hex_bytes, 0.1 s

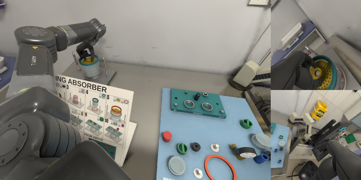R 537 69 -55, 0 100 0, 66 0 75, 96, tips 15 -12 123, 21 106 124, 4 106 125, -13 107 122, -28 104 102. L -289 426 694, -2 100 -1, 96 1 -27, 16, tips 15 -25 124, 16 -67 125, 6 -45 63, -10 -43 56, -22 -42 51. Base. Head 41 45. Camera 552, 0 71 71, 100 0 0

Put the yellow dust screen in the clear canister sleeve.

8078057FF800800800000800800800800800800800800800800800800800800800800800800800800800FEB8107F5802800800800800800800800800800800800800800800800800800
